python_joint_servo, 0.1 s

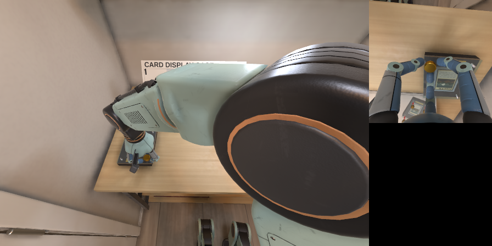R joints -52 21 100 -11 53 -9, 287 381 49, 0 -1 -100, 38 93 -1, 31, tips 0 -23 147, 20 12 147, -21 11 147. Torso joints 167. Base. Camera 55 216 571, 62 5 -79, 8 -100 0
arm.servo_j([-0.915, 0.366, 1.754, -0.196, 0.923, -0.157])
arm.gripper.move(0.031)
arm.move_thumb(0.000, -0.023, 0.147)
arm.move_index(0.020, 0.012, 0.147)
arm.move_middle(-0.021, 0.011, 0.147)
torso.move(0.167)
base.move(0.000, 0.000, 0.000)

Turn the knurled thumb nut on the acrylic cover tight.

arm.servo_j([-0.917, 0.366, 1.756, -0.202, 0.920, -0.630])
arm.move_thumb(0.000, -0.024, 0.147)
arm.move_middle(-0.021, 0.011, 0.146)
